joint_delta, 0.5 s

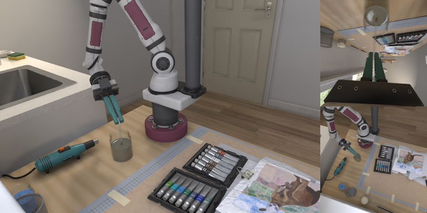R joints 47 21 142 -105 -77 40, 232 10 160, 27 78 -56, -93 36 4, 5. Camera 620 551 518, -66 -61 -44, -66 75 -6

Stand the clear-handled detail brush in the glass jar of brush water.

R501553502506546434496
